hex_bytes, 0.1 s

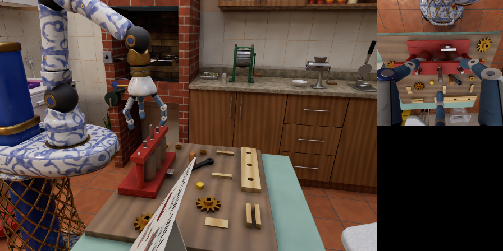R -139 276 778, 3 100 2, 66 -4 75, 93, tips 0 -53 147, 46 26 146, -50 29 147. Base. Camera 496, 0 35 94, 100 -1 0

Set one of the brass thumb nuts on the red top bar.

8218597D07FB8158AC7178008408007CD7DA8008437E3800800800800
